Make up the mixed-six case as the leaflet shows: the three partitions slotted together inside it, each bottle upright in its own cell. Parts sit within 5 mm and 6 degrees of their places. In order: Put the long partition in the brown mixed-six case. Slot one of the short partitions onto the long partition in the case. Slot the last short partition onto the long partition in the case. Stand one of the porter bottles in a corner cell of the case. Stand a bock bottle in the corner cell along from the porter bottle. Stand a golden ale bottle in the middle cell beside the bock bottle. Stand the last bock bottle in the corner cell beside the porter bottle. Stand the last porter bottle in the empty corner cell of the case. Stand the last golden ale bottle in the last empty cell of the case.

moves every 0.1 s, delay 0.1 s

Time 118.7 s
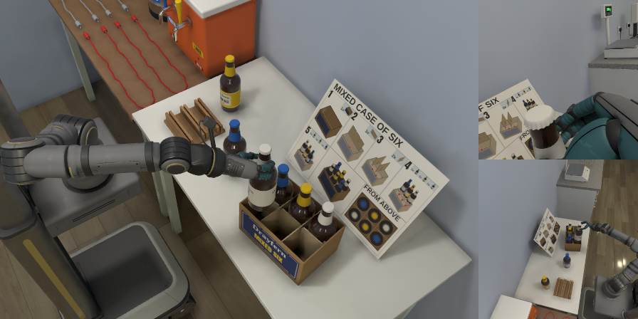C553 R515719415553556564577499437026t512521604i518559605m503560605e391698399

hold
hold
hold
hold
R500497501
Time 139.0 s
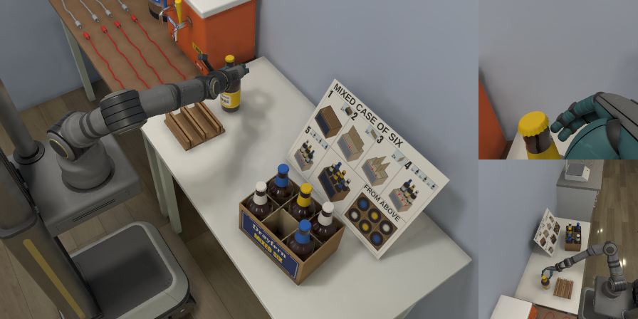C553 R494756533481557580597500524038t512513605i518565605m504564605e438695431

R500504505t500505500i500495500m500495500
Ri500495500m500495500
Rt500502500i500495500m500495500
Rt500499500i500495500m500499500
Rt501505499i500497499m500498499
Rt501515497i500493498m500495498
Rt502524493i499488496m500493497
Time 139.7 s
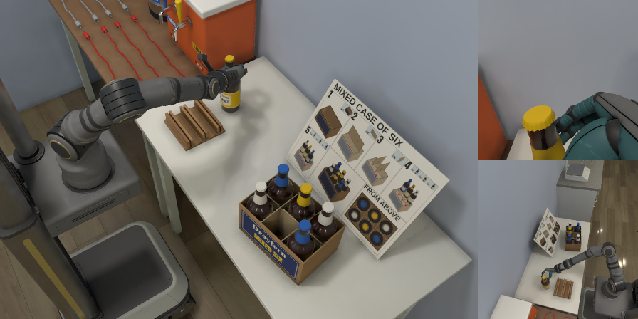C553 R494757535481557580597500523029t513517605i518558605m504559606e437692437

Rt502524493i499486496m500492497
Rt502524493i499485496m500491497
R501496499
R501490499i500485495
R501480496
R502466492
R504454483500502500500e499524451
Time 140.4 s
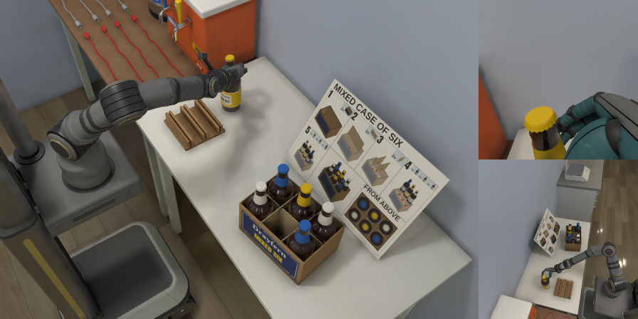C553 R494756535481557580597500523026t510519604i518557605m503558605e437693435

R507444471500504499500
R509443460500506499500t506524492
R511449450501507499500
R512457443501510500500
R513463438500512500500
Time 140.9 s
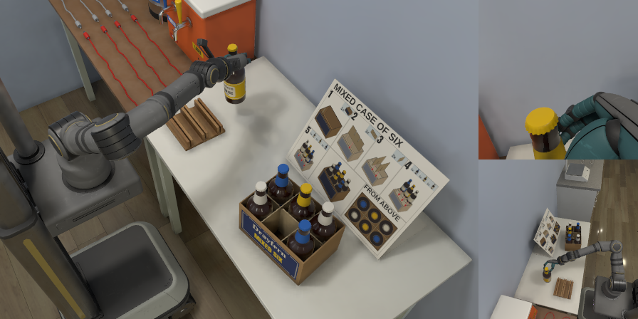C553 R497738525485558580598500518026t510519604i518556605m503558605e434701415

R513467436500515500500e465498474
R514470435500516500500e463496478
R514471434500517501500t506523493
R514471434500518501500
R514471434500518501500
